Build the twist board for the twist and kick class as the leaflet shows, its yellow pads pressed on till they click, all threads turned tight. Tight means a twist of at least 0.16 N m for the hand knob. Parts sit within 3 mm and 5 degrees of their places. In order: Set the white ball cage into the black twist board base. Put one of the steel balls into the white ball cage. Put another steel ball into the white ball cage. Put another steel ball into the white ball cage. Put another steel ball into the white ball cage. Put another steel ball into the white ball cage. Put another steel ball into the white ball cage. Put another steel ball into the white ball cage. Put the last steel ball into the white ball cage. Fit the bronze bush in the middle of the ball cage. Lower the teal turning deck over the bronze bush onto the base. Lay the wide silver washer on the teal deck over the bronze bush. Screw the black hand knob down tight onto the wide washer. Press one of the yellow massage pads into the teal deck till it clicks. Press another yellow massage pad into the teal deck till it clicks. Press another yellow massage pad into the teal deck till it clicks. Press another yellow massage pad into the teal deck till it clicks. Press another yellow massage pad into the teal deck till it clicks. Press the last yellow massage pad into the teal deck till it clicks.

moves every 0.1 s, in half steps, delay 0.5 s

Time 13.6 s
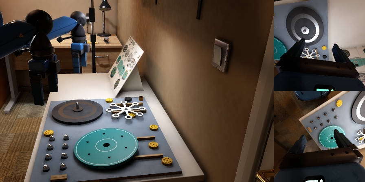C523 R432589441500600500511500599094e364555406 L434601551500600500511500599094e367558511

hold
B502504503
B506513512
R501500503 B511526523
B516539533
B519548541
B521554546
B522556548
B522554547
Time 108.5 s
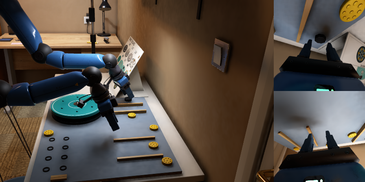C523 R484636481538592507481500598043e386592451 L494641569542587527446500584050e389583551

L500520500501500498500
L498516499
hold
hold
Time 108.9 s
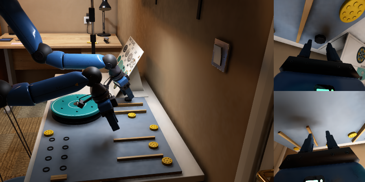C523 R484636481538592507481500598043e386592451 L494642569542587527446500584050e389583551

L500500500
hold
hold
L500500500500500500460
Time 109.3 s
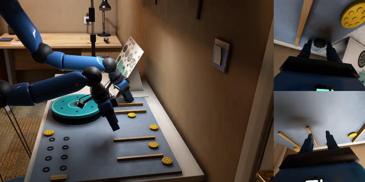C523 R484636481538592507481500598043e386592451 L494646569542586527446500584050e390583551

L500498500500500500460
L500498500500500500460
hold
L499500502500500500463
hold
L497494498
L493484496
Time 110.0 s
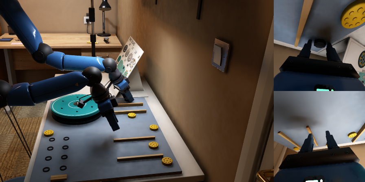C523 R484636481538592507481500598043e386592451 L494646569542586527446500584050e390583551

L480472486
L462462473
L443462462500498500500
L429468451
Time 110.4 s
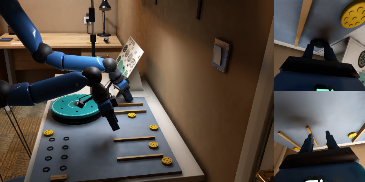C523 R484636481538592507481500598043e386592451 L494646569542586527446500584036e390583551

L420474446
L419476445
L420478443
L420480443
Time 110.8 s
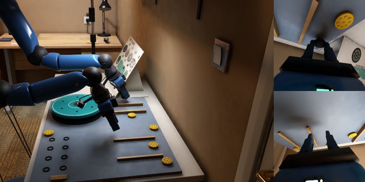C523 R484636481538592507481500598043e386592451 L489640566543586527446500584036e384585550

L419480445
L419478445
L420478443
L420480443500498500500
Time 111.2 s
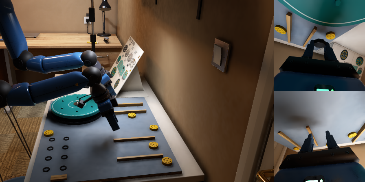C523 R484636481538592507481500598043e386592451 L470633553542586527445500584036e368591547

L426486449
L438496459
L456506469499500502500
L476514481
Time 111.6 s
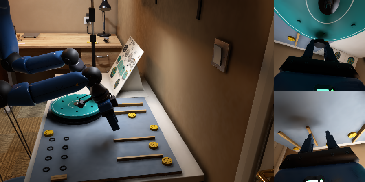C523 R484636481538592507481500598043e386592451 L452628541543586527445500584036e354594547

L489514491
hold
hold
L500500500
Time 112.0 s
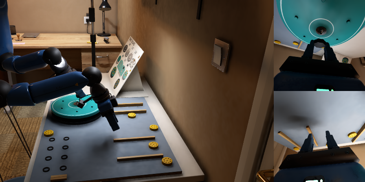C523 R484636481538592507481500598043e386592451 L438626532542586528444500583036e344594550

hold
L500502500
L501506498
L501510498502498501500
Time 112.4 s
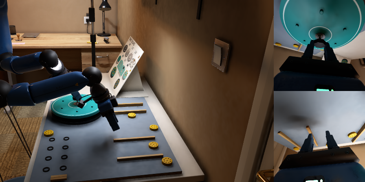C523 R484636481538592507481500598043e386592451 L435628529542587528445500583036e342594551

L500512500
L500512500
L500512500
L500508500
L500504500
hold
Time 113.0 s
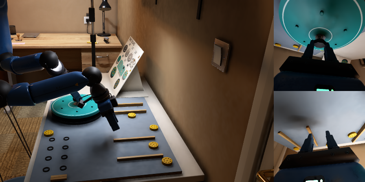C523 R484636481538592507481500598043e386592451 L435630529541586528444500583036e343594551

hold
L500504500500500500514
hold
hold
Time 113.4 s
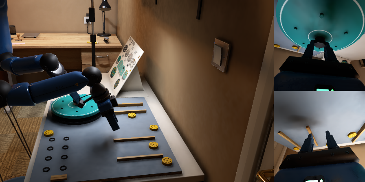C523 R484636481538592507481500598043e386592451 L435632529541586529444500583036e342594551

hold
hold
hold
L498500499498500503500
L498500499492500509500
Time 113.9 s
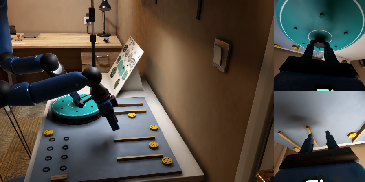C523 R484636481538592507481500598043e386592451 L435632529541586529444500583036e342594551

L500500500488500516500
L498502499484500523500
L498504499482500527500
L498504499481500528500
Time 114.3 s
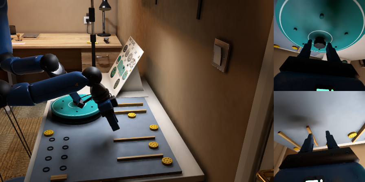C523 R484636481538592507481500598043e386592451 L435632529541587528444500583050e342594551

L497504498480500530500
L497504498480500530500
L497504498483502525500
L498502499487502518500
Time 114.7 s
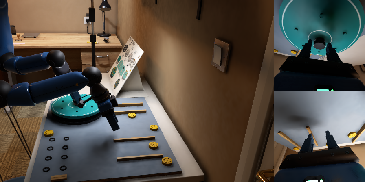C523 R484636481538592507481500598043e386592451 L435633529531593521444500583050e346594550

L498502499493500512500
hold
hold
hold
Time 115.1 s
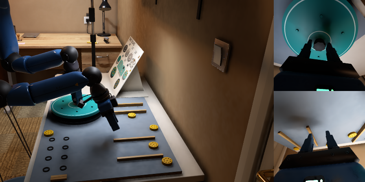C523 R484636481538592507481500598043e386592451 L434634528507600505444500583050e354594547

L500498500500500500484
hold
hold
hold
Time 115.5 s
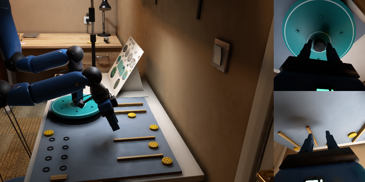C523 R484636481538592507481500598043e386592451 L434634528499600500444500583050e358593547

hold
hold
L500500500500522500497
L500500500498562499500
L500500500498590499500
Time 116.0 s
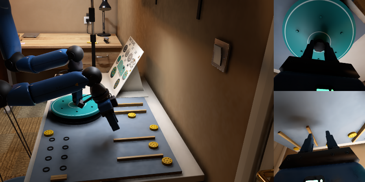C523 R484636481538592507481500598043e386592451 L434634528499600500444500583036e358593547

L500500500500598500500
L500500500500598500500
L500500500498598499500
L500500500500598500500
L500500500500598500500
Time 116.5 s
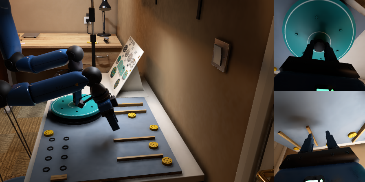C523 R484636481538592507481500598043e386592451 L434634528500600500464500593036e358593547

L500500500499598502500
L500500500499598502500
L500500500499598502500
L500500500499600502500
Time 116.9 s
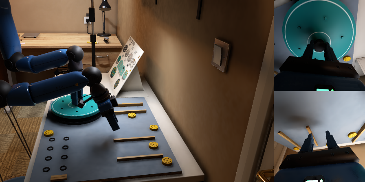C523 R484636481538592507481500598043e386592451 L434634528500600500528500596036e358593547

L500500500499600502500
L500500500499598502500
L500500500499598502500
L500500500499598502500
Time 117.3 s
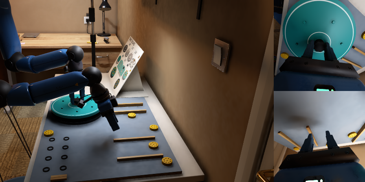C523 R484636481538592507481500598043e386592451 L434634528499600500586501551036e359593547

L500500500499598502500
L500500500499598502500
L500500500500600500500
L500500500500600500500
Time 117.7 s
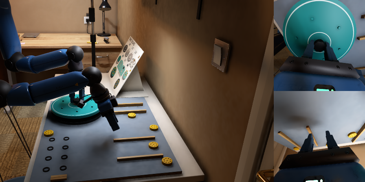C523 R484636481538592507481500598043e386592451 L434634528499600500595501469036e359593547

L500500500499576502500
L500500500499536502500
hold
L500500500500500500500
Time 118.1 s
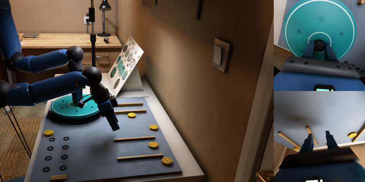C523 R484636481538592507481500598043e386592451 L434634528499600501557501418036e359593547

hold
L500500500500500500510
hold
hold
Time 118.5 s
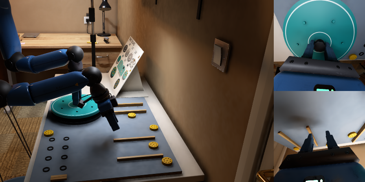C523 R484636481538592507481500598043e386592451 L434634528499600501497501400036e359593547

hold
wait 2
L500500500500476500500
L500500500500434500500
L500498500500406500500
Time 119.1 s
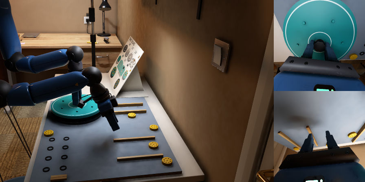C523 R484636481538592507481500598043e386592451 L434634528499600501496501400037e359593546

L500498500500398500500
L500500500500398500500
L500500500500398500500
L498500499502398501500
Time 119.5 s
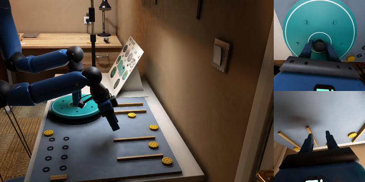C523 R484636481538592507481500598043e386592451 L434635528499600501504501400046e359593547

L498500499502398501500
L500500500501398498500
L500500500501396498500
L500498500500396500500
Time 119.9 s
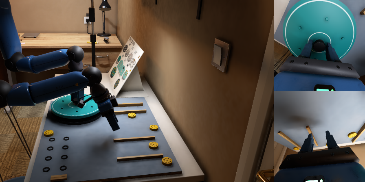C523 R484636481538592507481500598043e386592451 L434634528499600500577501436046e359593547

L500498500500398500500
L500500500500398500500
L500500500500398500500
L500500500500398500500
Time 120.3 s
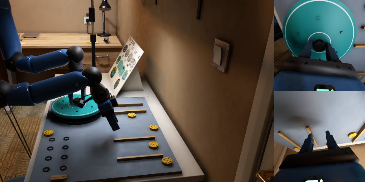C523 R484636481538592507481500598043e386592451 L434635528499600500600501510046e359593547

L500500500500396500500
L500498500500396500500
L500498500500398500500
L500500500502398501500
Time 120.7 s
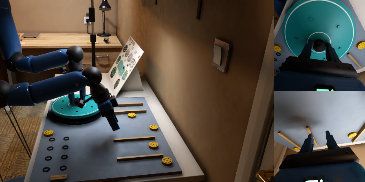C523 R484636481538592507481500598043e386592451 L434635528499600500564501577046e358593547

L500500500502396501500
L500500500500398500500
L500500500501398498500
L498498499501398498500
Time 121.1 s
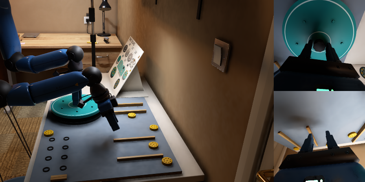C523 R484636481538592507481500598043e386592451 L434634528500600499490501600046e358593547

L498498499500398500500
L500500500500396500500
L500500500500396500500
L500500500500398500500
